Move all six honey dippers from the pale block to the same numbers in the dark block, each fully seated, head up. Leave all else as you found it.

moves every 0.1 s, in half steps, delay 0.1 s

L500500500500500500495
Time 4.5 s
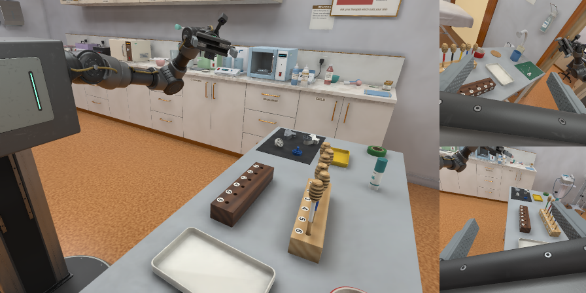C525 R436517314552512585581460456110e347546259 L497512448514507401404477485110e446552537

L509508493497500508500
L524522484494498520485
L541542469493500534500
L552560454492500543488
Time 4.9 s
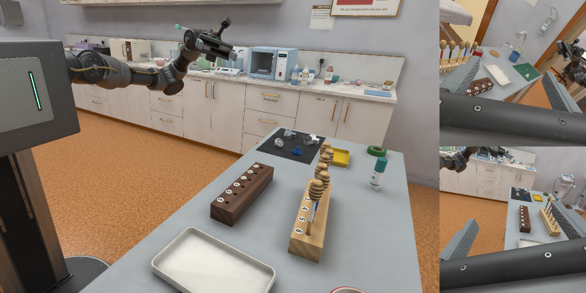C525 R435517314552512585581460456110e347546259 L500515446514506401406469485094e446553537

L554572439494504548500
L551576426498506548500e539498467
L549576418502508546488e557502449
L544572412508508543500e571514426
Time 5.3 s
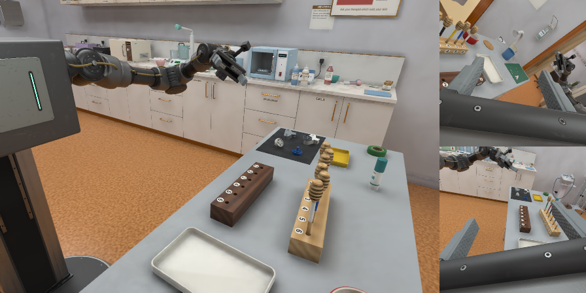C525 R435517314552512585581460456110e347546259 L510529434509506401420440489075e451552533

L539572405515510539488
L531570396525512536500
L530566388533512531488
L530548386544510524500e591450359
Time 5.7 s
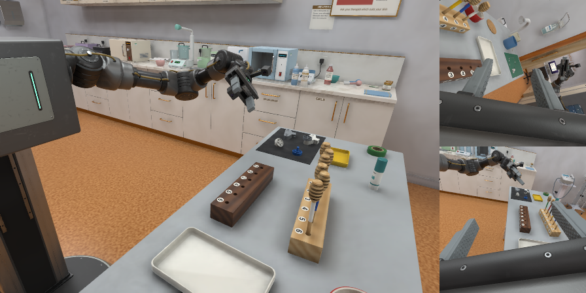C525 R436517314552512585581460456110e347546259 L518543415498519402438423487051e466554517

L534534391555506517488e586416345
L543522403566500504500e570374344
L555516423571494492497e547346350
L571512450572484478500e522340367
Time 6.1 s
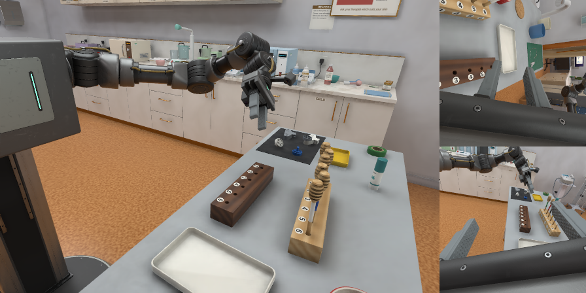C525 R436517314552512585581460456110e347546259 L526550395492552415445427460031e483539488

L585510475569474470500e500356386
L598508501564468461500e486384406
L605506515556464455500e483410422
L600504525546464454500e483436448
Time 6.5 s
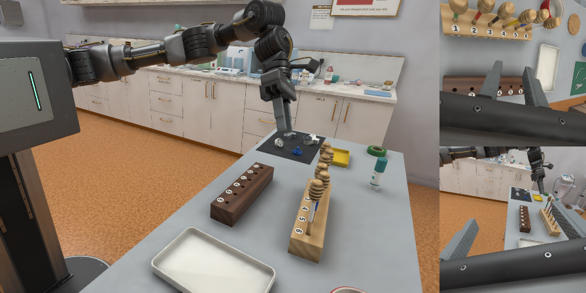C525 R435517314552512585581460456110e347546259 L543552391517583447444463426031e485511465

L588504528536466457500
L568504526527472466500
L546504520518480476500
L523504510509490487500
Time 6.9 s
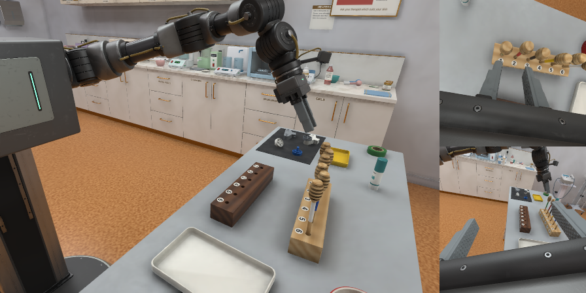C525 R436517314552512585581460456110e347546259 L558552396546585473456496411031e482503455

hold
hold
hold
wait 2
L500502498
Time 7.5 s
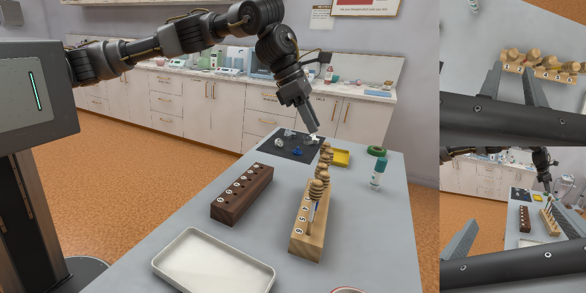C525 R436517314552512585581460456110e347546259 L560553397550583477458500409031e482503454

hold
hold
hold
L502532500500500498500
L508564501
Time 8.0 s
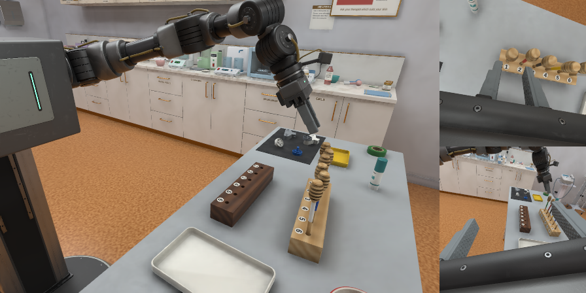C525 R436517314552512585581460456110e347546259 L560553397550583477458500409031e482503454

L516578499
L525564492
L531538485
L536516481500502498497
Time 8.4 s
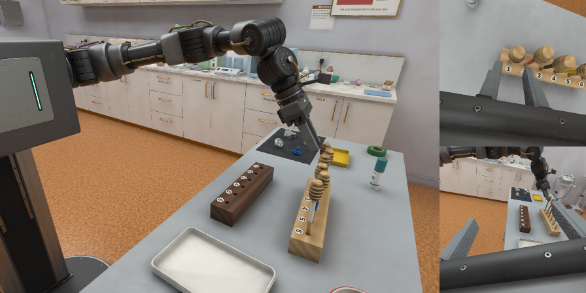C525 R436517314552512585581460456110e347546259 L563566396551583477458500409031e484510454

L529500485
L519498492
L510498497
hold
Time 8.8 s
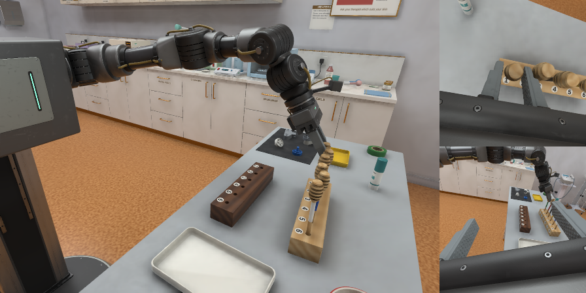C525 R435517313552512585581460456110e347546259 L569568393551583476457501410028e483512444

hold
L500500500500500500472
hold
hold
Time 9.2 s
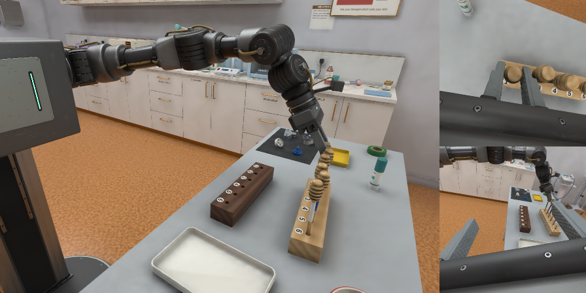C525 R436517314552512585581460456110e347546259 L569568393551583476457501410024e483513443

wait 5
L500498502
hold
hold
L500482502
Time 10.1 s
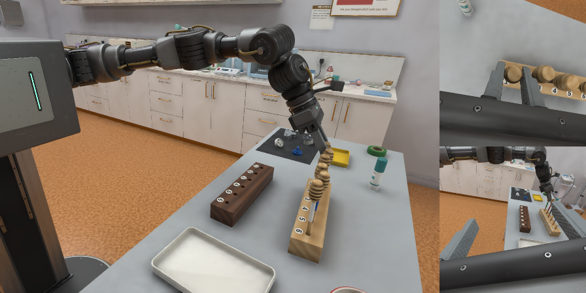C525 R436517314552512585581460456110e347546259 L569567393551583476457500410024e483513443

L500462502
L500442500
L496436502
L477446512
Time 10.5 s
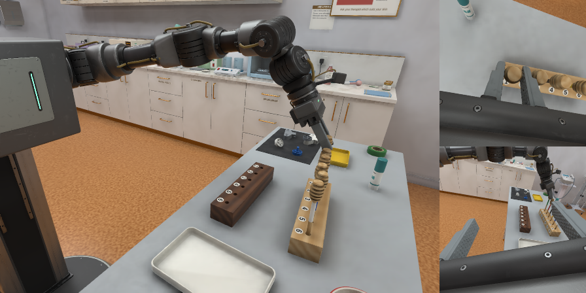C525 R436517314552512585581460456110e347546259 L570561394551583476457500410024e482509441

L453460528502504502500
L432478546502506504500
L417490555502508504500
L411498556500508504500
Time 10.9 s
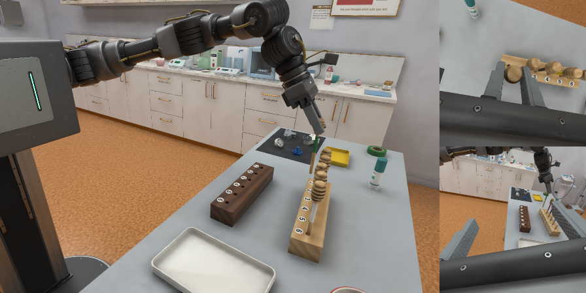C525 R436517314552512585581460456110e347546259 L562553398550583476456501410024e482504454

L407500554502508504500e490488618
L409506552502508504500e481478603
L413512551502508504500e478480590
L434524538502508504500e486500565
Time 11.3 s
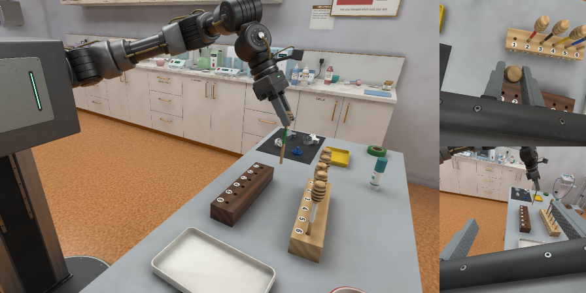C525 R436517314552512585581460456110e347546259 L545553408548584474451501413024e481501477

L462532523e495512538
L485528509e501512516
L496514500500502502500
hold
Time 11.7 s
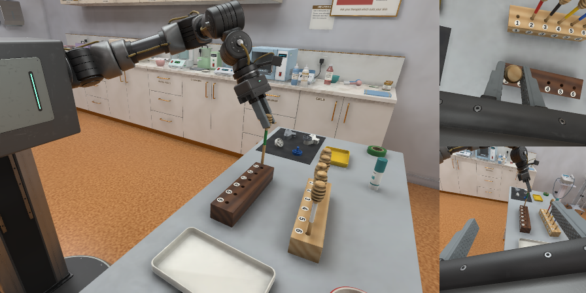C525 R436517314552512585581460456110e347546259 L535558413546585473448501415024e479502486

hold
hold
L500502502
L500506502498500498500
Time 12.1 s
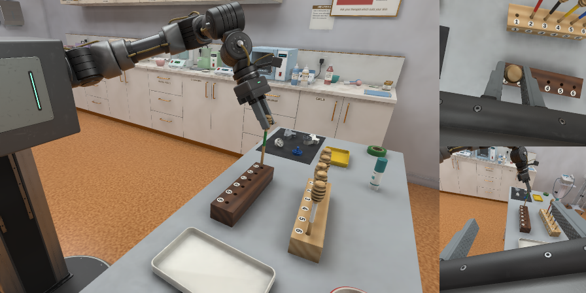C525 R435517314552512585581460456110e347546259 L535558413545585473447500415024e479503487

L498508500
L498510500
L498512500
L500514500
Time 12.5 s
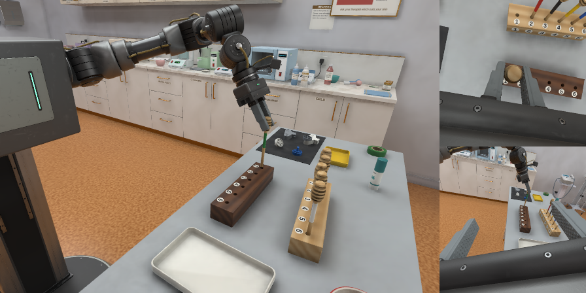C525 R436517314552512585581460456110e347546259 L535559413546584472447500415024e479504488

L500512500
L500512500
L500512502
L500512500
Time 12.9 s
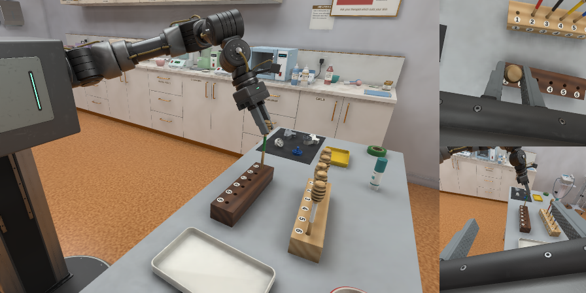C525 R436517314552512585581460456110e347546259 L535562413546584472447500415024e479505488

L500512500
L500512500
L500512500
L500512500
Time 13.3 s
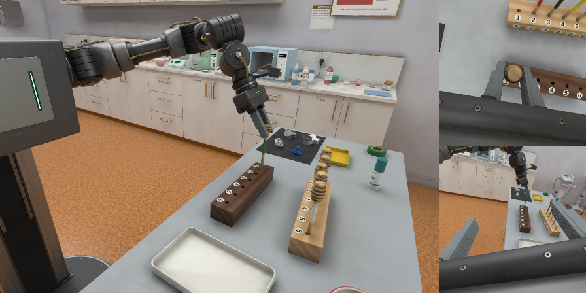C525 R436517314552512585581460456110e347546259 L535564413546584472447500415024e480506488

L498512500
L498514502
L500510500
hold
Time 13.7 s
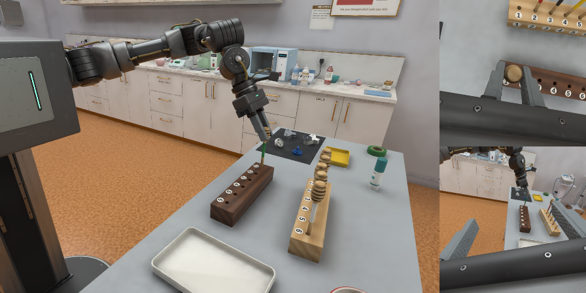C525 R436517314552512585581460456110e347546259 L535567413546584472447500415024e480508488

L500500500
hold
hold
L500500500500500500510
L500500500500500500507
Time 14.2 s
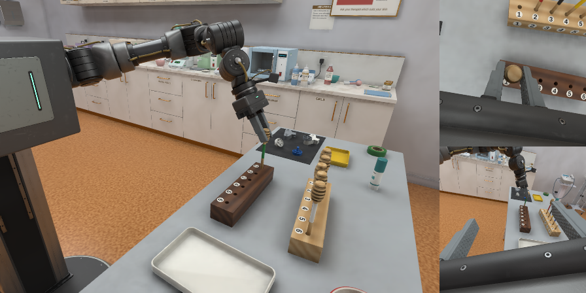C525 R436517314552512585581460456110e347546259 L535568413546584472447500415024e480508489

hold
hold
hold
hold
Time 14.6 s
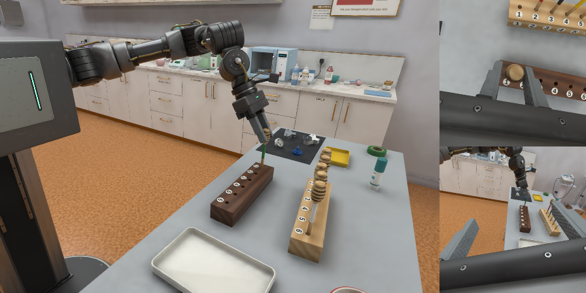C525 R436517314552512585581460456110e347546259 L535568413546584472447500415031e480508489

hold
hold
L500480500
L500462500
L500440500
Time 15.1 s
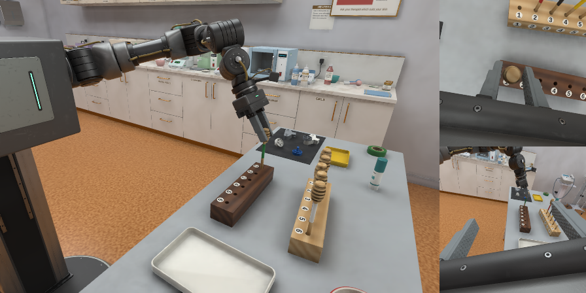C525 R436517314552512585581460456110e347546259 L535566413546584472447500415031e480508489

L500436496
L516440475500496500500
L532458451500494500500
L553478426500490500500e509474400
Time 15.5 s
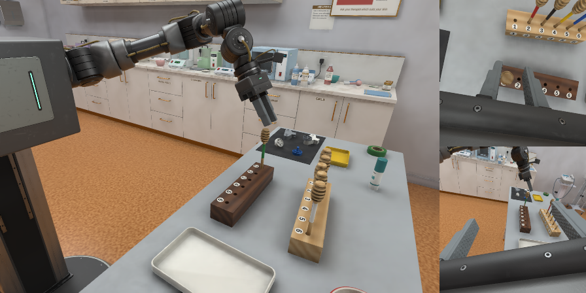C525 R435516314552512585581460456110e347546259 L537554411546584472449500414031e479502486

L564494411500490500500
L572504410500490498500
L574512416500490498500
L563516441500490498500
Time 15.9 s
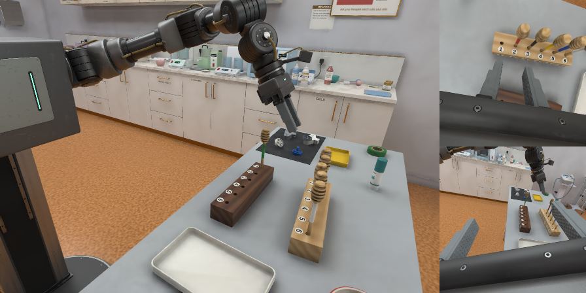C525 R436517314552512585581460456110e347546259 L550553394548584475454500411031e481499464

L550518462
L529512485
hold
L502500502500498498500
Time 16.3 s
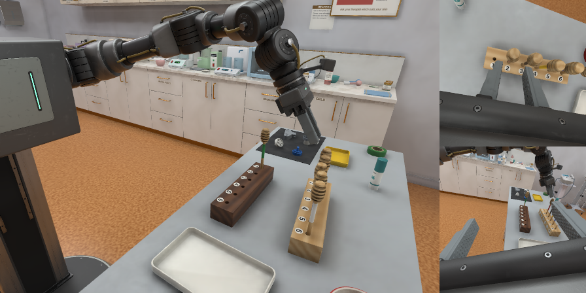C525 R436517314552512585581460456110e347546259 L558556387549584477457500410031e480502446

hold
hold
L500528498
L500554498498500500500
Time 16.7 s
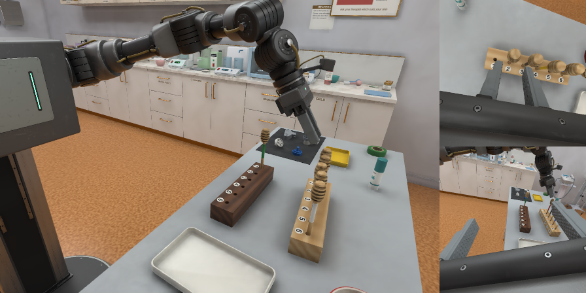C525 R435517314552512585581460456110e347546259 L558556388549584478458501409031e480502446

L508564497
L521552492
L531532485
L536514481500500500497
